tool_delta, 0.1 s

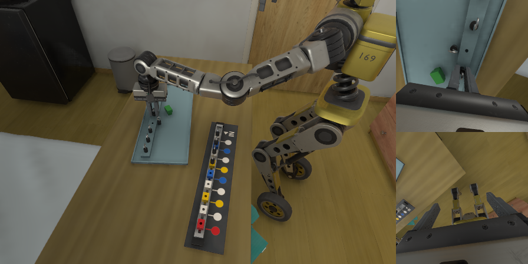R 287 341 1027, 0 100 0, 59 0 81, 110. L -161 609 668, 0 100 0, -100 0 4, 12. Base. Camera 641, 1 73 68, 100 -1 0

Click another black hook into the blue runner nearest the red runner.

L500500494500500500488 B500500500
